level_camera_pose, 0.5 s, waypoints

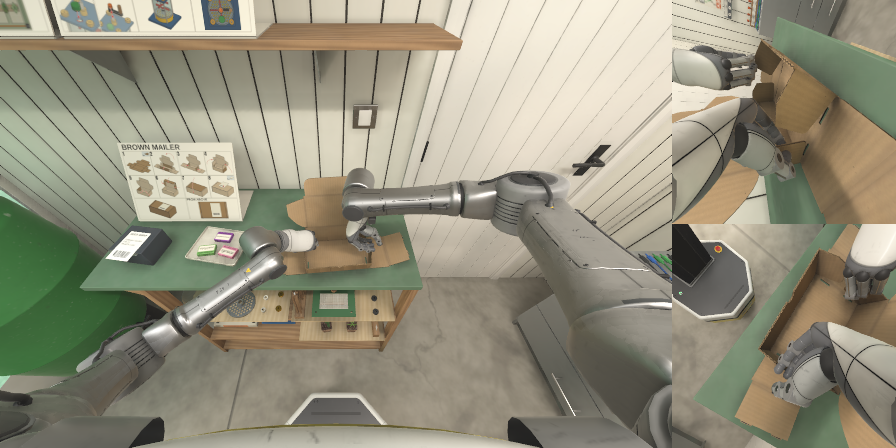R 125 603 449, 70 72 -2, -72 70 -4, 12, tips 16 36 134, 25 63 135, 7 64 134, -11 67 131. L -107 654 498, -5 75 65, -100 0 -7, 0, tips 18 -43 122, 20 -57 123, 7 -48 67, -11 -46 60. Base. Head 0 48. Camera 696, 0 74 67, 100 0 0
R531651362570572498428570496012t500500500i500500500m500500500r500500500 L473664374495575565400500493000t500500500i500500500m500500500r500500500 B500500500 E500500

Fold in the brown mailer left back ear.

R531654367570572499428569496016i500506501m500503502 L473664375495576565400500493000t505486493i501508496
